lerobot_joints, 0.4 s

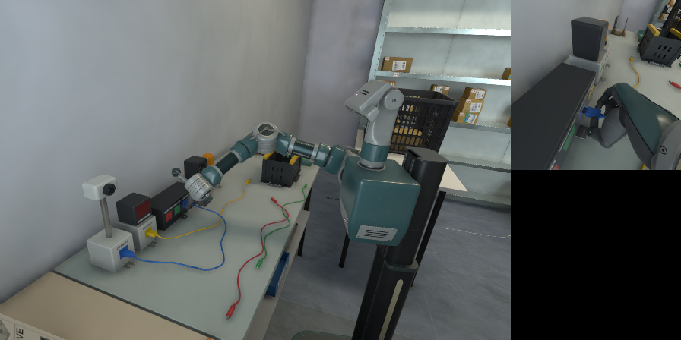R joints 103 11 -123 72 -104 96 -8, 667 -127 41, 46 -14 -88, -24 -97 3, 6, tips 18 32 107, 18 60 108, 7 45 63, -10 42 56, -22 41 51. Torso joints 657. Base. Camera 326 812 630, 9 -92 -39, -99 -12 5
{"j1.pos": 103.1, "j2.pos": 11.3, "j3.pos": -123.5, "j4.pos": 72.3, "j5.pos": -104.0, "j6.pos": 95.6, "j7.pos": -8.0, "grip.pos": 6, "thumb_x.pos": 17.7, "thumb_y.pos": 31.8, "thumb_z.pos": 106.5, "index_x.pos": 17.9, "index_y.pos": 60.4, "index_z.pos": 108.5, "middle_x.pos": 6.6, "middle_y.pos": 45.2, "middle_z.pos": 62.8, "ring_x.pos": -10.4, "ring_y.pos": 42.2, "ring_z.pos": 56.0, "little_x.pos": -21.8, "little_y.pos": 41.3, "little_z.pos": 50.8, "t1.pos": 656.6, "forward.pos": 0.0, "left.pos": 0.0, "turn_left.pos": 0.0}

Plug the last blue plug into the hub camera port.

{"j1.pos": 102.6, "j2.pos": 10.7, "j3.pos": -123.4, "j4.pos": 70.3, "j5.pos": -103.7, "j6.pos": 95.7, "j7.pos": -8.8, "grip.pos": 0, "thumb_x.pos": 18.0, "thumb_y.pos": 41.5, "thumb_z.pos": 101.5, "index_x.pos": 19.9, "index_y.pos": 49.3, "index_z.pos": 102.3, "middle_x.pos": 6.6, "middle_y.pos": 44.4, "middle_z.pos": 63.3, "ring_x.pos": -10.6, "ring_y.pos": 42.4, "ring_z.pos": 55.8, "little_x.pos": -21.4, "little_y.pos": 41.3, "little_z.pos": 50.7, "t1.pos": 656.6, "forward.pos": 0.0, "left.pos": 0.1, "turn_left.pos": 0.0}
